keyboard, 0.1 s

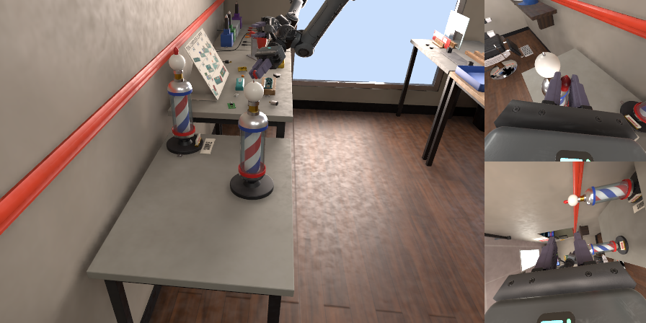R 61 380 1747, -66 0 -75, 0 100 0, 34. L 50 404 1201, -54 42 -73, -71 24 66, 20. Base. Camera 822, 0 54 84, 100 0 0

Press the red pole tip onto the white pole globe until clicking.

L> d2 r4 s4 q1 j1 x20
